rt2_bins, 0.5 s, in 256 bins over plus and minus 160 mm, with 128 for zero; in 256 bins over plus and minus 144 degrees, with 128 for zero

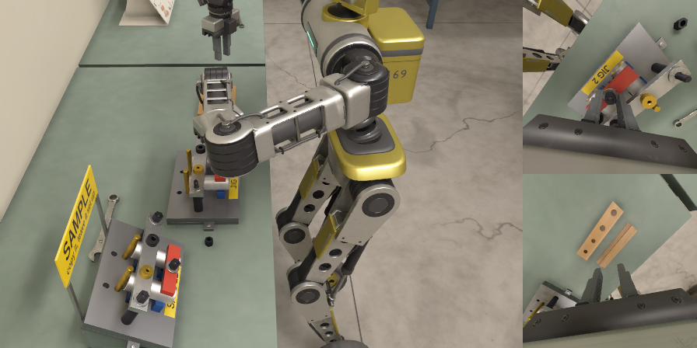R 300 -330 172, 0 0 -100, -69 -72 0, 28. L 331 64 104, 0 0 -100, 91 40 0, 25. Base. Camera 355 1099 924, -9 -76 -65, -99 12 0

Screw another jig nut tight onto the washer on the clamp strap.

0 128 128 128 128 128 128 191 128 128 127 128 128 184 197 128 128 128
